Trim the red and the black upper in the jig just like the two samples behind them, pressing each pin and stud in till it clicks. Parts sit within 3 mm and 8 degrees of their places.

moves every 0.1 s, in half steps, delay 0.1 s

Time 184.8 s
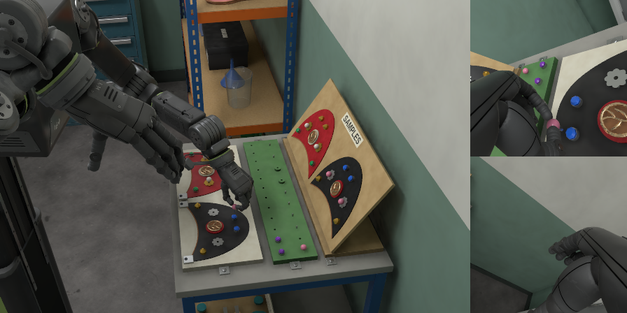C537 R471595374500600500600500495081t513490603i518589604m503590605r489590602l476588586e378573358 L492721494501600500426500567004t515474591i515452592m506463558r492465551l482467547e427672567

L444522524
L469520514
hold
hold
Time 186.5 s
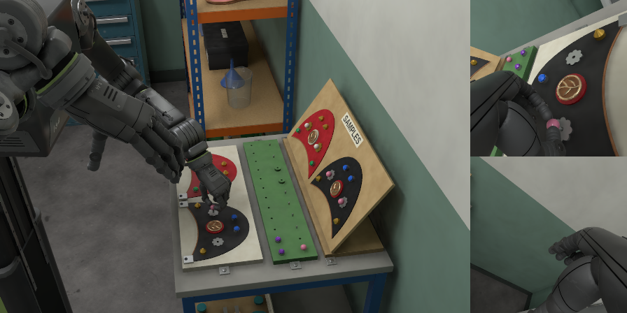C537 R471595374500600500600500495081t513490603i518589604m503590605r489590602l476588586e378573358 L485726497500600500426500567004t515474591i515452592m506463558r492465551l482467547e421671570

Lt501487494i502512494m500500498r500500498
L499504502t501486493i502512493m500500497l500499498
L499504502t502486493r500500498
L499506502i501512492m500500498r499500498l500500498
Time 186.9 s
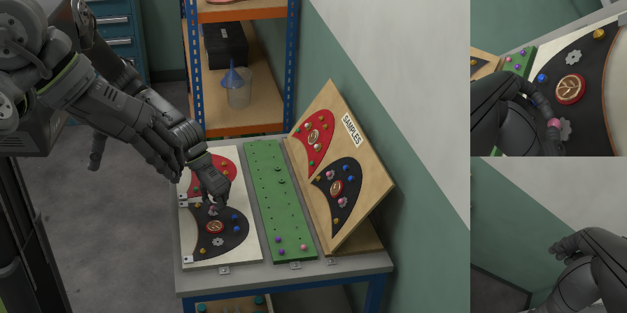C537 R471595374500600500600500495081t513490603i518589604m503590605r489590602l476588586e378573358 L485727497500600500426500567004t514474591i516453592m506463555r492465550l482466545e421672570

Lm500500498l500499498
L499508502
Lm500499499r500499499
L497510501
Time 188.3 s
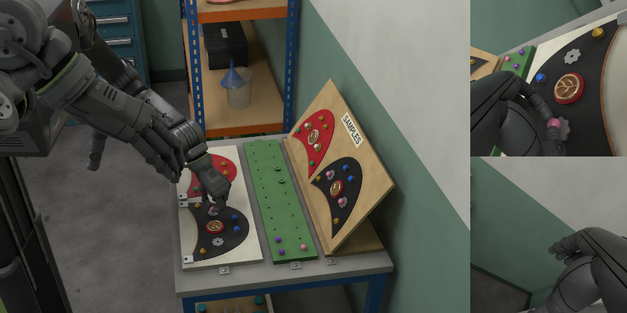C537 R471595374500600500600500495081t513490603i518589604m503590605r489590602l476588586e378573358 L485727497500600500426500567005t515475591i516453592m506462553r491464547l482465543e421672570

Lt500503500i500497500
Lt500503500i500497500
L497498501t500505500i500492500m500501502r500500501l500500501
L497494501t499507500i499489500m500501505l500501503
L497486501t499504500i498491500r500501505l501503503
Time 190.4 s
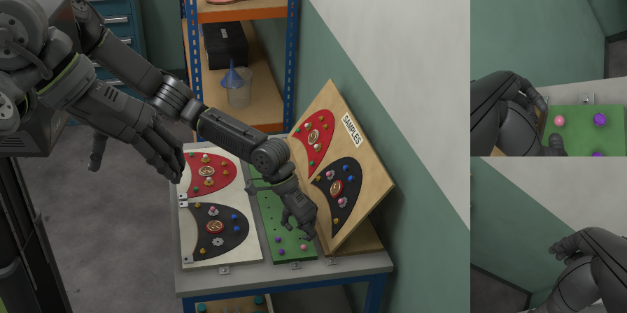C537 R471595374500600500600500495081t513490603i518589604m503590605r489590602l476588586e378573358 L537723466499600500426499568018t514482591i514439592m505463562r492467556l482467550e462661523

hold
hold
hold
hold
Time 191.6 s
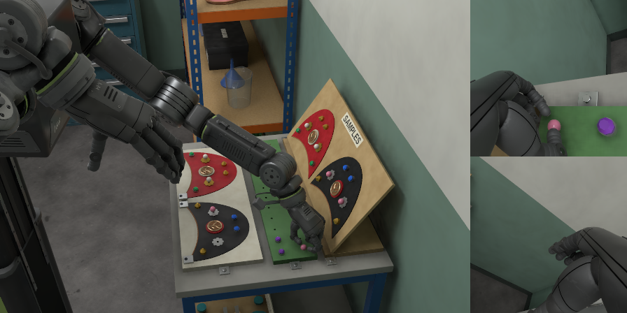C537 R471595374500600500600500495081t513490603i518589604m503590605r489590602l476588586e378573358 L539730465500600500426500568008t514477591i515448592m505463562r492467556l482467550e464659517

Lt501496500i501506500
Li501506500
Lt500501499i500501499
Lt500499498i500503497m500500499r500500498l500500499
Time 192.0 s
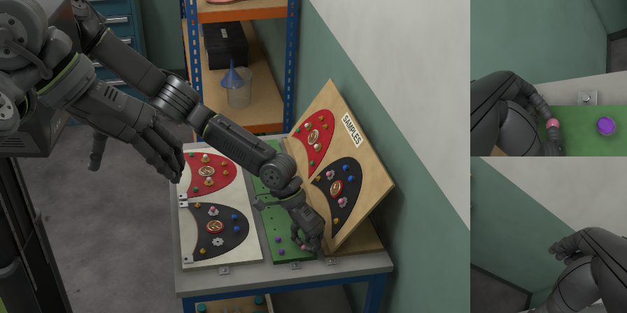C537 R471595374500600500600500495081t513490603i518589604m503590605r489590602l476588586e378573358 L539730465500600500426500568004t514474591i516452593m505463562r492467556l482467550e464658517

Lt500498498m500500497l500500498
L497494501t500497499i500502499r500500497
L497488501m500500497l500500498
L496482503
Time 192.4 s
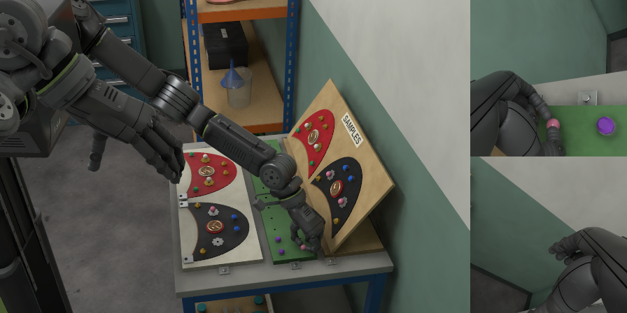C537 R471595374500600500600500495081t513490603i518589604m503590605r489590602l476588586e378573358 L539730465500600500426500568004t514474590i515452592m505463559r492467553l482467548e464658518

L496478503r500499499
L496474503
L495470502
L485464504
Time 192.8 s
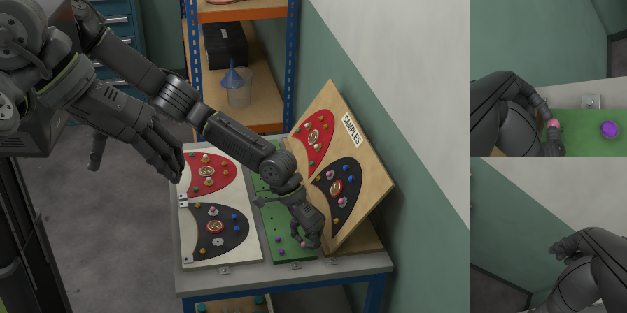C537 R471595374500600500600500495081t513490603i518589604m503590605r489590602l476588586e378573358 L539726465500600500426500567004t514474590i515452592m505463558r492466552l482467547e464659521

L466462506
L435472510
L404484515
L380492517
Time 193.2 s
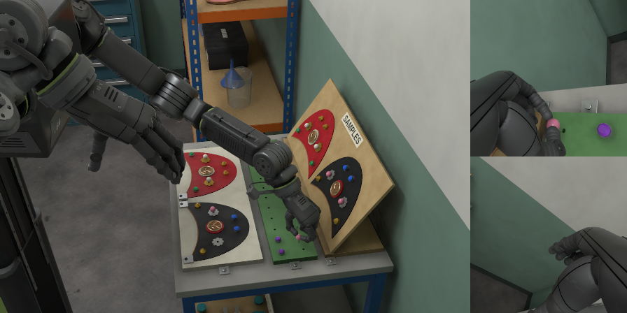C537 R471595374500600500600500495081t513490603i518589604m503590605r489590602l476588586e378573358 L530721466500600500426500567004t514474590i515452592m505463558r492466552l482467547e459665532

L369496518
L362498517
L362500517
L369502518
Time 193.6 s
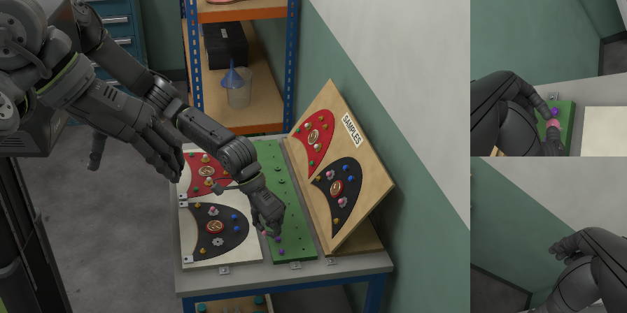C537 R471595374500600500600500495081t513490603i518589604m503590605r489590602l476588586e378573358 L510720469501600500426500567004t514474590i515452592m505463558r492466552l482467547e445673545

L378506516
L404514513
L433522510
L463520507
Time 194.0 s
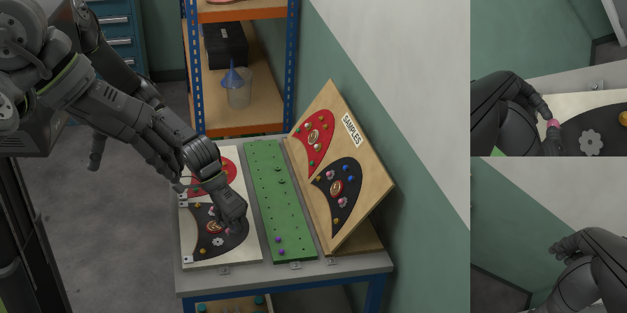C537 R471595374500600500600500495081t513490603i518589604m503590605r489590602l476588586e378573358 L491722471501600500426500567004t514474590i515452592m505463558r492466552l482467547e434677551

L483512503
hold
hold
hold
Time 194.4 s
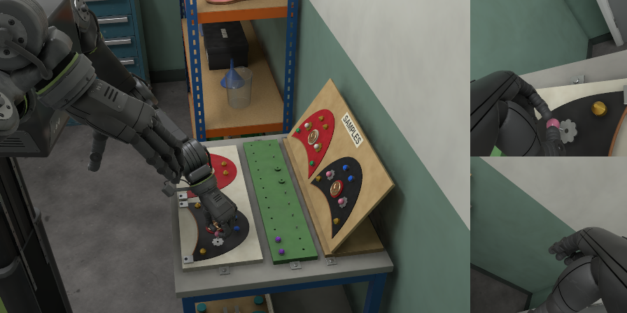C537 R471595374500600500600500495081t513490603i518589604m503590605r489590602l476588586e378573358 L488724471500600500426500567004t514474590i515452592m505463558r492466552l482467547e433677552

hold
L497504501
L497510501
L497512501
L497510501
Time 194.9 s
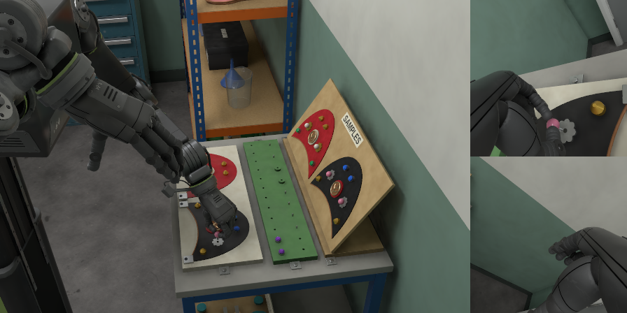C537 R471595374500600500600500495081t513490603i518589604m503590605r489590602l476588586e378573358 L488725471500600500426500568004t514474590i515452592m505463558r492466552l482467547e432677551

L497508501
L497508501
hold
L498502504
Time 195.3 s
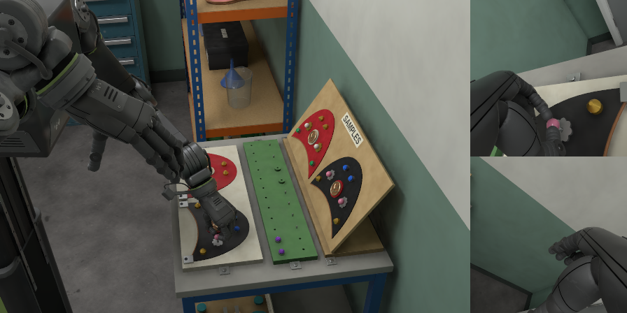C537 R471595374500600500600500495081t513490603i518589604m503590605r489590602l476588586e378573358 L488727471500600500426500567004t514474590i515452592m505463558r492466552l482467547e432678551

hold
hold
L498502504t501495498i501506498r500500499l500500499
L500504504t501490496i502510495m500500499r500499498
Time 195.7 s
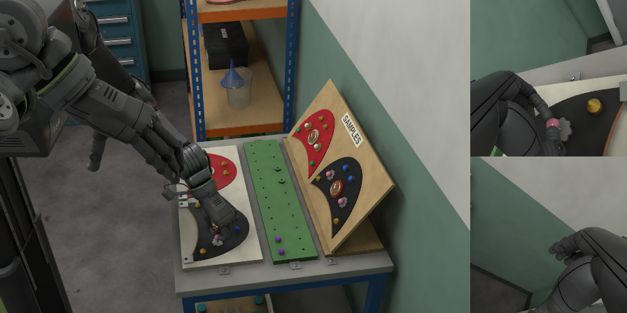C537 R471595374500600500600500495081t513490603i518589604m503590605r489590602l476588586e378573358 L488727471500600500426500567004t514474590i515452592m505463558r492466552l482467547e432678551

Lt502487494i503513493m500500497r500500498l500499498
L500504504r500500498
Lm500500498r500500498l501499498
L498506504t501486493i503513492m500499498l500499498
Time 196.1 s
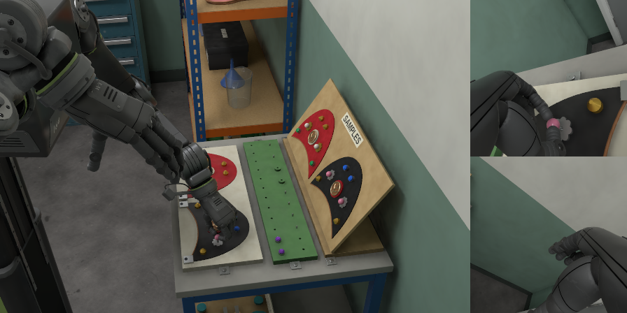C537 R471595374500600500600500495081t513490603i518589604m503590605r489590602l476588586e378573358 L488727471500600500426500568004t515474590i515453592m505463555r492466549l482466545e432678551

L498508504r500499498
hold
L498510504
L498510504
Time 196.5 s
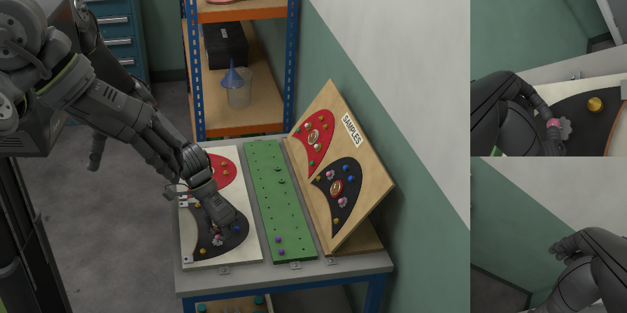C537 R471595374500600500600500495081t513490603i518589604m503590605r489590602l476588586e378573358 L488727471500600500426500568004t515474590i515453592m505462553r492465547l482465543e432678551

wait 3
L498504504
hold
hold
L498502504t501489495i502510494m500500499r500499500
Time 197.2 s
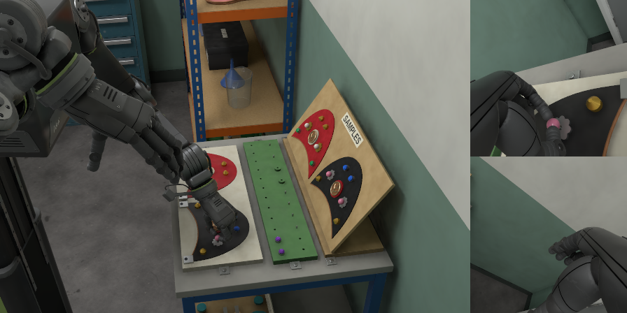C537 R471595374500600500600500495081t513490603i518589604m503590605r489590602l476588586e378573358 L488727471500600500426500568004t515474591i515453592m505462553r492464547l482465543e432678551

L498500504t500496499i501504499m500500499r500499500
Lt500501500i500499500m500500501r500501500
Lt500502500m500500501r500501500
Lt500503500i499497500
Lt500503500i499497500
L497496501t499505500i499493500m500500501r500500501l500501501
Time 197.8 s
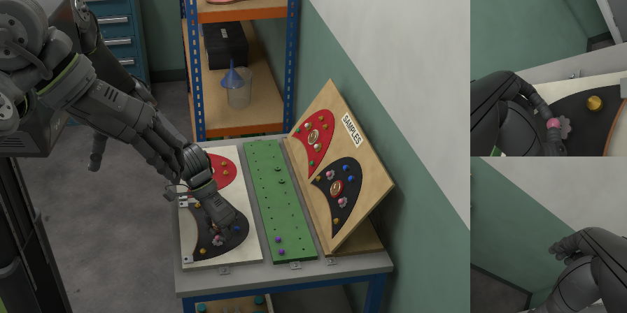C537 R471595374500600500600500495081t513490603i518589604m503590605r489590602l476588586e378573358 L488728472500600500426500567008t515477590i515450592m505462554r492465547l482465543e432678551

L497494501t499505500i499491500m500501504r500502502l500500502
L499486502t499502500m500501506r500501505l500501503
L499478502m500501506
L499470502t500499500m500500504r500500503l501502504
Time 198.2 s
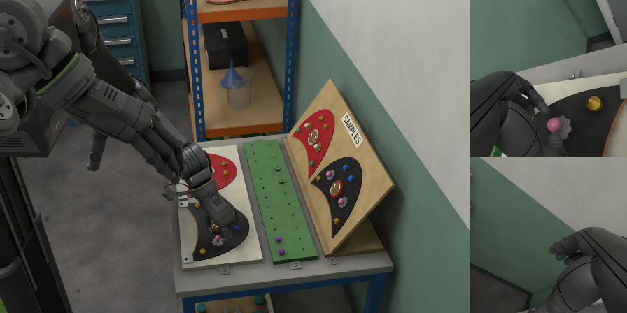C537 R471595374500600500600500495081t513490603i518589604m503590605r489590602l476588586e378573358 L488726472500600500426500567016t514481590i514442592m505463559r492466551l481466546e432677551

L497466501m500500503r500500504l501501503
L499468502i500500499l501501503
L499474502
L499482502l500500501
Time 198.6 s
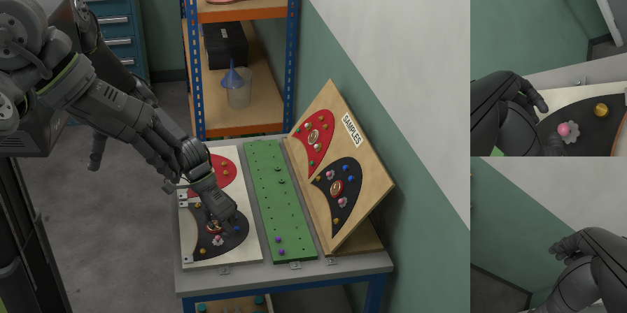C537 R471595374500600500600500495081t513490603i518589604m503590605r489590602l476588586e378573358 L488721472500600500426500567015t514480590i514441592m505463562r492466555l482467549e433677552

hold
hold
hold
Li500500501
Lt511494502i499493504m500500505r500500501
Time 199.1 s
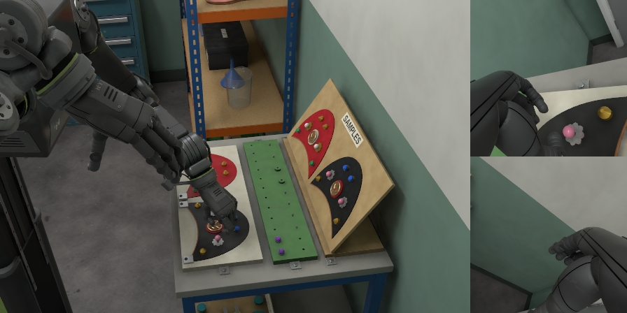C537 R471595374500600500600500495081t513490603i518589604m503590605r489590602l476588586e378573358 L489720472500600500426500567015t514480590i514441591m505463562r492466556l482467550e433677552

Lt531479500i500474507m499491527r499500514l500501503
Lt540464491i502454499m498455542r497477540l497494524
Lt530453478i507452488m499418523r494434538l489465537
Lt504452471i507467484m500420493r495418512l482437520
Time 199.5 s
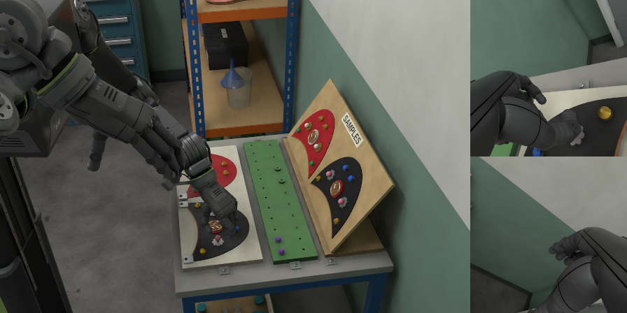C537 R471595374500600500600500495081t513490603i518589604m503590605r489590602l476588586e378573358 L489720472500600500426500567021t551455588i514404597m503438603r490457587l484465567e433677552

Lt492466477i506487491r496438486l487438496
Lt491483487i504495495m500488491r499478487l496471491
Li501505504m500503503r500496496l500492494
Lt500501501i499523511m500519511r501509505l501501501
